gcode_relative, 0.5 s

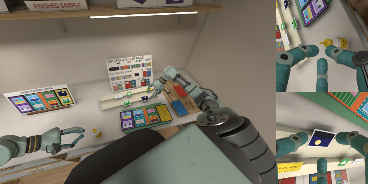R 473 -376 83, 10 44 -89, 24 86 45, 49, tips 0 -33 147, 28 17 147, -28 16 147. L 374 153 178, 10 -74 -67, -90 21 -37, 14, tips 0 15 147, 13 -7 147, -14 -7 147. Base. Head -29 49. Camera 94 -38 685, 58 -31 -75, -48 -88 0

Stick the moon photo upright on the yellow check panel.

T1 G91 G1 X5.4 Y3.7 Z-14.1 A0.7 B-0.7 C1.6 S49.1
